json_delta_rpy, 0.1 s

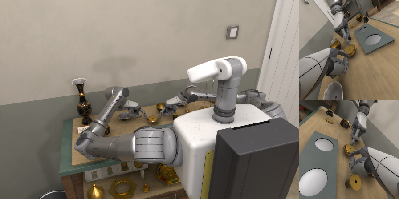R 621 -43 821, 0 0 -100, 45 89 0, 0, tips 27 84 102, 32 122 130, 6 44 69, -11 41 63. L 662 180 822, 0 -1 -100, -18 98 -1, 0, tips 27 -85 102, 31 -122 130, 6 -43 71, -11 -41 63. Base. Camera -467 384 1593, 85 -23 -48, -27 -96 -3

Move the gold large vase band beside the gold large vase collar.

{"right": {"position": {"x": -0.4, "y": -1.4, "z": -0.3}}, "left": {"position": {"x": 0.3, "y": 1.1, "z": -0.4}}}
